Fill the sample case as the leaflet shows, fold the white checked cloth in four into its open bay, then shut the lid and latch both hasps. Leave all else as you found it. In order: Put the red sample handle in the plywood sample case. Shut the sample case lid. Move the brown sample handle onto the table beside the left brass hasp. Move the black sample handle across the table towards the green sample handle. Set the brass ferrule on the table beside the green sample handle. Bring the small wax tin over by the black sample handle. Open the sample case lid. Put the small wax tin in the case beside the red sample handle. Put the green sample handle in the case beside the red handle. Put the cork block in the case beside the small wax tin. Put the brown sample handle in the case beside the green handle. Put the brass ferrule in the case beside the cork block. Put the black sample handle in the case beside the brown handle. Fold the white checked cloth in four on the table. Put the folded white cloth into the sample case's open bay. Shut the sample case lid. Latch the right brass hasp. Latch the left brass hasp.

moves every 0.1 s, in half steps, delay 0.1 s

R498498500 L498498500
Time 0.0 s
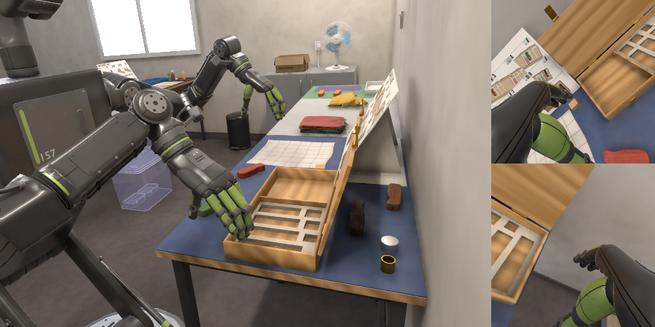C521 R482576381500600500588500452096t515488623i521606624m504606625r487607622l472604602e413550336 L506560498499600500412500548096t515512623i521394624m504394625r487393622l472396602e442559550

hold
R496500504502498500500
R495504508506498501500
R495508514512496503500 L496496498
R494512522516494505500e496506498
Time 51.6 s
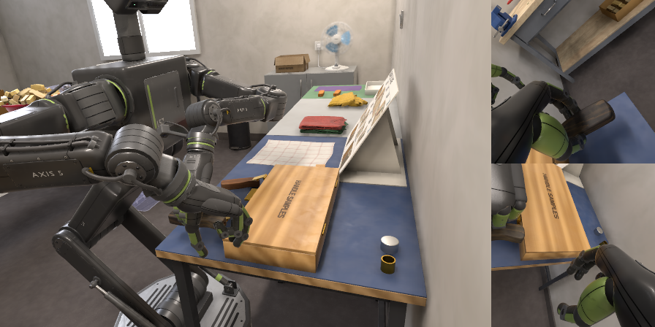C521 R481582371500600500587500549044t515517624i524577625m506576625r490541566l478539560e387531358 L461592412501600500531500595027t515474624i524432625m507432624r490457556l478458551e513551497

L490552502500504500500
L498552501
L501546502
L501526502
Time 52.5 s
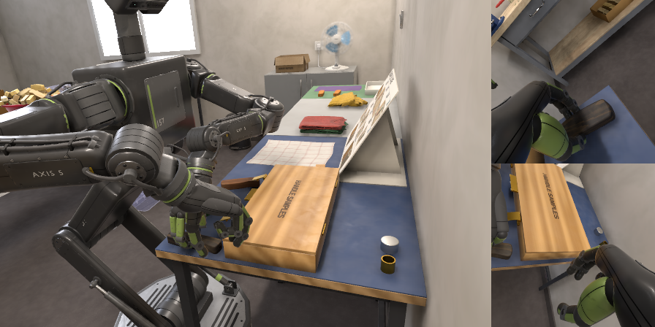C521 R481582371500600500587500549044t515517624i524577625m506576625r490541566l478539560e387531358 L459604412500600500535500594027t515474624i524432625m507433624r490457556l478458551e511559497

hold
hold
L499498503
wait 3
R503498503500502500500t500501500i500499500m500499500 Lt502480494
R528500507503514501500t500504500i499498500m500498500l501500499 Lt501490498i499505499m499504499
R558502508508528504500t501509499i499496500m500496499r500500498l501501498 L501494502t500501500i500499500m500499500
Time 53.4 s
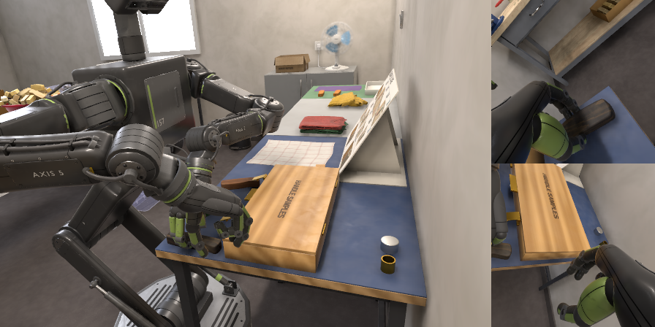C521 R481582371500600500587500549044t515517624i524577625m506576625r490541566l478539560e388531358 L458604412500600500535500594027t516474624i524432625m507433624r490457556l478458551e510559497

R585506511512540504500t500503500i500498500m500498500r500499500l501500500 L501478504t500502500i500498500m500498500
R601508514514550503500t500498500 L505456507t500500499i500499500m500499500
R608508515514554503500m500501500r500500501l500500501 L516436520500496500500t500502500i500498500m500498500
R610508515515556501500m500501500e596478499 L529430538500492500500t500506500i500494500m500494500r500501501l500501501e534452528
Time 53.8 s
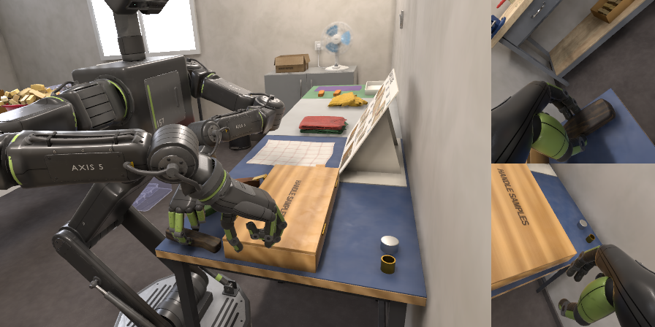C521 R498584373498600509597500523037t515522624i524574625m506574625r490540566l479539559e402528355 L459600412500600500535500594031t516476624i524430625m506431624r490457556l478458551e511557497

R610508515515558499500 L552450564500486500500t500507501i500494500m500494501r500501502e546458562
R610508515514558497500 L570476585500482500500m500495501r500500505l501502505
R611508516515556494500 L580490596500480500500r500501504l501501504
R608508515514556493500 L580492596500480500500t499501500r500501507l500500504
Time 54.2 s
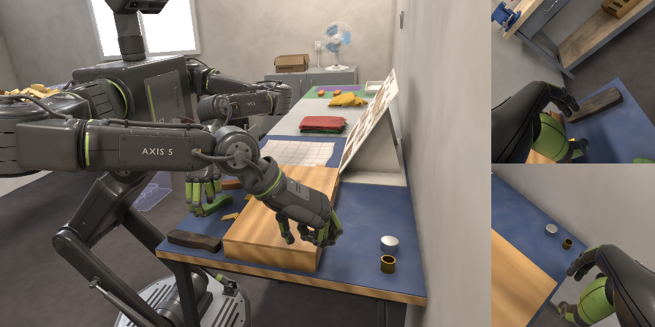C521 R522586376503598520598501481040t515519624i524574625m506574625r490540566l479539560e424523357 L470590424500600500525500597043t516482624i524424626m506425625r490458558l478460553e520550510

R603508513514556493500 L578492595501480502500m500499500l500501504
R594510512512552491500 L578492595503480501500r500501504l501501504
R572514510508538493500e569510532 L578492595502480499500r500500502
R545520507504524494500 L578492595500480500500r500500501
